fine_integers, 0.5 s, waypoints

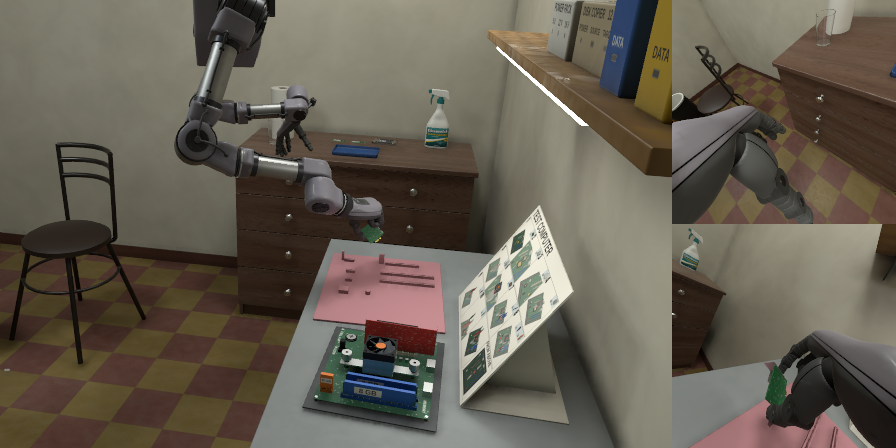R 384 -308 97, 36 24 -90, 87 27 42, 28, tips 14 14 124, 23 71 126, 5 44 67, -12 42 59, -27 39 53. L 219 359 139, 39 2 -92, 69 -67 27, 96, tips 15 12 123, 26 -105 124, 5 -106 125, -16 -106 122, -40 -102 103. Base. Camera 89 -1758 713, 12 92 -38, 99 -12 4
38365,-30804,9684,17024,23739,6282,2823,1362,1444,12442,2267,7140,12551,500,4395,6651,-1162,4195,5898,-2743,3886,5329,21877,35868,13906,26930,12072,5553,9600,1503,1198,12309,2592,-10543,12444,500,-10619,12530,-1612,-10640,12166,-3973,-10204,10318,0,0,0

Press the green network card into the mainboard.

42773,-37889,8925,24857,21945,11342,1318,1522,2405,12330,2168,6152,12349,500,4521,6292,-1164,4308,5664,-2748,4007,5089,21869,35906,13910,26943,12080,5560,9600,1500,1195,12310,2592,-10540,12445,500,-10616,12531,-1612,-10641,12165,-3972,-10202,10318,-3,-9,0
